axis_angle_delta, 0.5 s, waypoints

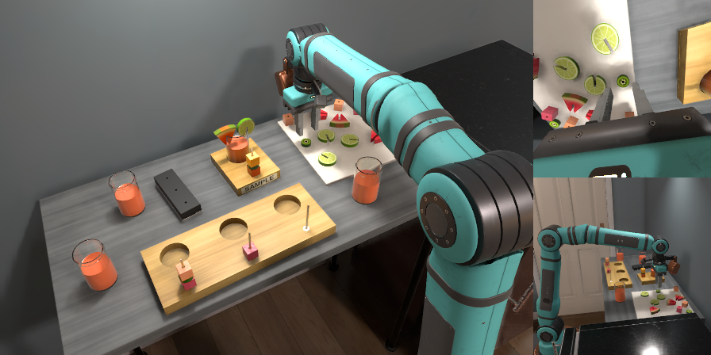R 725 11 945, 0 0 -100, -20 98 0, 34. Base. Camera -83 330 1625, 69 -18 -70, -29 -96 -5

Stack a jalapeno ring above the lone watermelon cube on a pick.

position: 0.0 0.1 -4.1; rotation: 0.53 -0.26 0.81 0.6
base: 0.0 0.0 0.0
